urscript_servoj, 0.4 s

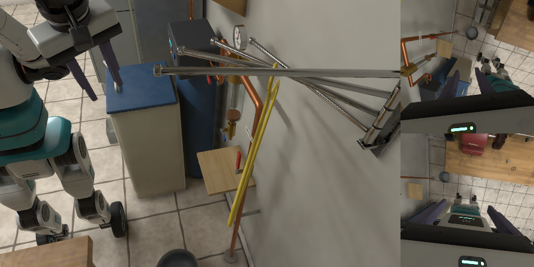R joints 164 -6 -121 51 -12 115 -126, 305 17 1409, 0 0 -100, 0 -100 0, 128. L joints 148 -14 113 69 22 111 150, 347 413 1329, -24 6 -97, 40 -90 -16, 48. Torso joints 406. Camera 844 499 1687, -66 15 -73, 23 97 0
servoj([2.8613, -0.1016, -2.1082, 0.8910, -0.2094, 2.0081, -2.2053]) # right
rq_move(0) # right
servoj([2.5764, -0.2439, 1.9803, 1.2088, 0.3887, 1.9397, 2.6133]) # left
rq_move(160) # left
set_torso([0.406])

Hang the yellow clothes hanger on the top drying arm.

servoj([2.3716, -0.2357, 1.9462, 1.1690, 0.3966, 1.9133, 2.8542]) # left
rq_move(172) # left
